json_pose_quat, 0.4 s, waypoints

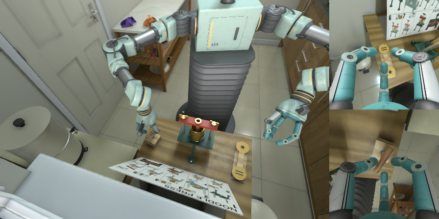R 496 -363 110, -1 0 -100, -61 -79 0, 33, tips 0 -24 147, 21 12 146, -21 12 146. L 588 120 220, 59 -50 -64, -16 -85 51, 34, tips 0 25 147, 22 -12 147, -22 -13 147. Base. Camera 904 -208 774, -62 -11 -77, -7 99 -8
{"right": {"position": [0.496, -0.363, 0.110], "rotation": [0.000, 0.946, -0.323, -0.003], "gripper": 0.033, "thumb": [0.000, -0.024, 0.147], "index": [0.021, 0.012, 0.146], "middle": [-0.021, 0.012, 0.146]}, "left": {"position": [0.588, 0.120, 0.220], "rotation": [0.277, 0.906, 0.009, 0.320], "gripper": 0.034, "thumb": [0.000, 0.025, 0.147], "index": [0.022, -0.012, 0.147], "middle": [-0.022, -0.013, 0.147]}, "base": [0.000, 0.000, 0.000]}

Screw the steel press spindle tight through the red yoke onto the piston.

{"right": {"position": [0.496, -0.363, 0.090]}, "left": {"position": [0.588, 0.120, 0.219], "rotation": [0.276, 0.906, 0.008, 0.321], "gripper": 0.035, "thumb": [0.000, 0.026, 0.147], "index": [0.022, -0.013, 0.147], "middle": [-0.022, -0.012, 0.147]}}
